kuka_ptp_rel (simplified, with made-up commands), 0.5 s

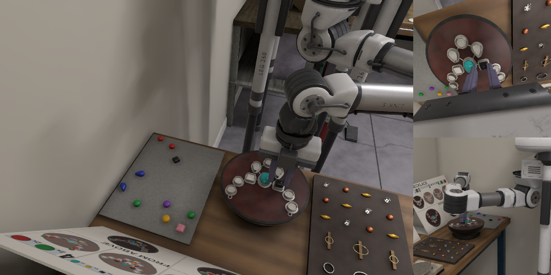R joints -61 94 82 133 85 92 108, 599 -32 102, 5 0 -100, 0 100 0, 22. Torso joints 654. Camera 994 -75 590, -67 -22 -71, -32 95 1

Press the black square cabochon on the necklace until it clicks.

PTP_REL {A1 1.96, A2 -0.80, A3 1.76, A4 -1.78, A5 -0.42, A6 -0.17, A7 -0.07}
